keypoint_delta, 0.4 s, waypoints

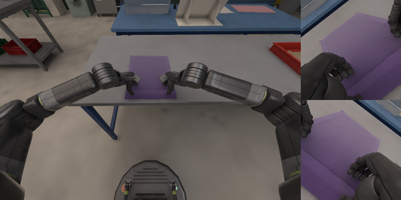R 86 433 386, -15 99 4, -19 -7 98, 44, tips 14 17 124, 21 77 125, 4 77 125, -13 77 122, -28 79 109. L -88 433 384, 15 99 4, -18 7 -98, 45, tips 15 -17 124, 21 -77 125, 4 -77 125, -13 -78 122, -28 -80 110. Base. Head 0 46. Camera 464, 0 81 58, 100 0 0

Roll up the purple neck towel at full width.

R500500496502497475498505494t500494500i500506500m500506500r500506500l500506500 L500500496498497474502505494t500506500i500494500m500495500r500494500l501495500 B500500500
